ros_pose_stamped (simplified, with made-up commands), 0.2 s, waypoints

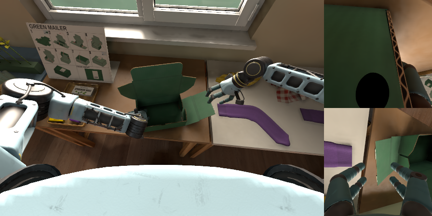R 456 -256 902, 2 34 -94, -13 94 33, 55, tips 18 -36 131, 19 35 131, -19 35 131, -19 -35 131. L 413 122 813, 60 13 -79, -22 98 0, 13, tips 18 14 129, 19 -15 128, -19 -11 130, -19 11 130. Base. Head 0 62. Camera 116 -2 1445, 47 0 -88, 0 -100 0
right_pose: {position: {x: 0.4557, y: -0.2562, z: 0.9017}, orientation: {x: -0.062, y: 0.983, z: 0.169, w: 0.022}}
right_gripper: {position: 0.0547}
right_thumb: {thumb_x: 0.0183, thumb_y: -0.0358, thumb_z: 0.1310}
right_index: {index_x: 0.0186, index_y: 0.0351, index_z: 0.1309}
right_middle: {middle_x: -0.0186, middle_y: 0.0351, middle_z: 0.1310}
right_ring: {ring_x: -0.0186, ring_y: -0.0353, ring_z: 0.1309}
left_pose: {position: {x: 0.4134, y: 0.1217, z: 0.8127}, orientation: {x: -0.102, y: 0.940, z: 0.036, w: 0.322}}
left_gripper: {position: 0.0129}
left_thumb: {thumb_x: 0.0181, thumb_y: 0.0138, thumb_z: 0.1286}
left_index: {index_x: 0.0186, index_y: -0.0153, index_z: 0.1282}
left_middle: {middle_x: -0.0186, middle_y: -0.0106, middle_z: 0.1298}
left_ring: {ring_x: -0.0186, ring_y: 0.0106, ring_z: 0.1295}
base: {forward: 0.0000, left: 0.0000, turn_left: 0.000}
head: {pan: 0.002, tilt: 1.082}

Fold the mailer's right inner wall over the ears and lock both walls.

right_pose: {position: {x: 0.4808, y: -0.3047, z: 0.8700}, orientation: {x: -0.061, y: 0.979, z: 0.191, w: 0.022}}
right_gripper: {position: 0.0546}
right_thumb: {thumb_x: 0.0183, thumb_y: -0.0356, thumb_z: 0.1310}
right_index: {index_x: 0.0186, index_y: 0.0355, index_z: 0.1303}
right_middle: {middle_x: -0.0186, middle_y: 0.0360, middle_z: 0.1305}
right_ring: {ring_x: -0.0186, ring_y: -0.0356, ring_z: 0.1310}
left_pose: {position: {x: 0.4159, y: 0.1233, z: 0.8088}, orientation: {x: -0.101, y: 0.934, z: 0.036, w: 0.340}}
left_gripper: {position: 0.0122}
left_thumb: {thumb_x: 0.0187, thumb_y: 0.0129, thumb_z: 0.1283}
left_index: {index_x: 0.0186, index_y: -0.0148, index_z: 0.1283}
left_middle: {middle_x: -0.0186, middle_y: -0.0009, middle_z: 0.1256}
left_ring: {ring_x: -0.0186, ring_y: 0.0006, ring_z: 0.1254}
base: {forward: 0.0000, left: -0.0001, turn_left: 0.000}
head: {pan: 0.000, tilt: 1.081}
